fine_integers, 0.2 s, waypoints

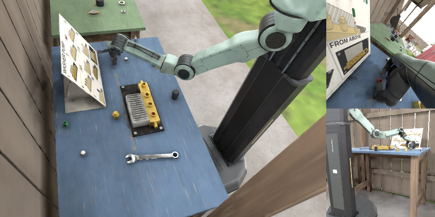R 551 -553 855, 0 -5 -100, -13 -99 5, 13, tips 22 33 129, 23 79 130, 8 52 90, -13 48 80. Base. Camera 812 483 1817, -33 -51 -80, -91 41 11
55110,-55260,85549,30824,-1997,-23,1323,2212,3345,12890,2324,7927,13033,818,5230,8968,-1339,4847,7951,0,0,0

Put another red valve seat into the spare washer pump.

55057,-55295,84592,30747,-1846,-70,1271,2202,3290,12811,2328,7951,13021,789,5267,8879,-1343,4921,7872,5,1,-2
